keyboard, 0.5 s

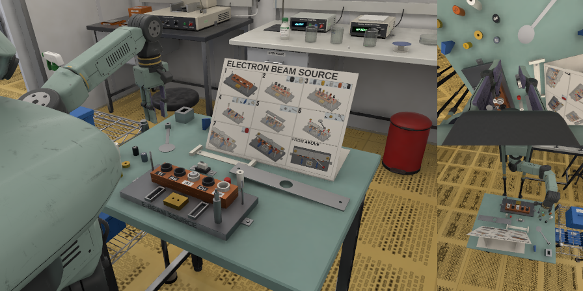R -202 432 985, 0 100 0, 73 0 69, 34. Base. Camera 595, -2 49 87, 100 5 0

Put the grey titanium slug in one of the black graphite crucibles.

B 8 57 -3.7
